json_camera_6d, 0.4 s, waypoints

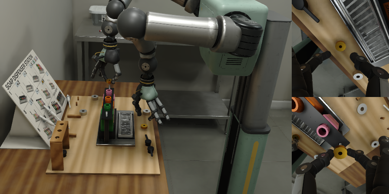R -162 -79 1487, -6 90 43, -80 -30 52, 22, tips 0 -21 144, 23 82 144, 0 19 146, -23 77 145. L -4 77 1434, -6 90 43, -79 -30 53, 39, tips 0 29 145, 23 -98 133, 0 -27 147, -23 -103 129. Base. Camera 764, 6 -90 -43
{"right": {"position": [-0.162, -0.079, 1.487], "rotation": [-0.598, 0.311, -0.738, -0.799, -0.302, 0.520], "gripper": 0.022, "thumb": [0.000, -0.021, 0.144], "index": [0.023, 0.082, 0.144], "middle": [0.000, 0.019, 0.146], "ring": [-0.023, 0.077, 0.145]}, "left": {"position": [-0.004, 0.077, 1.434], "rotation": [-0.605, 0.314, -0.732, -0.795, -0.302, 0.527], "gripper": 0.039, "thumb": [0.000, 0.029, 0.145], "index": [0.023, -0.098, 0.133], "middle": [0.000, -0.027, 0.147], "ring": [-0.023, -0.103, 0.129]}, "base": [0.000, 0.000, 0.000]}

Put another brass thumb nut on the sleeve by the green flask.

{"right": {"position": [-0.163, -0.071, 1.492], "rotation": [-0.599, 0.311, -0.738, -0.798, -0.302, 0.521], "gripper": 0.008, "thumb": [0.000, -0.006, 0.139], "index": [0.023, 0.082, 0.144], "middle": [0.000, -0.003, 0.137], "ring": [-0.023, 0.077, 0.145]}, "left": {"position": [-0.005, 0.078, 1.434], "rotation": [-0.605, 0.314, -0.732, -0.795, -0.302, 0.527], "gripper": 0.039, "thumb": [0.000, 0.029, 0.145], "index": [0.023, -0.103, 0.128], "middle": [0.000, -0.028, 0.147], "ring": [-0.023, -0.103, 0.129]}, "base": [0.000, 0.000, 0.000]}
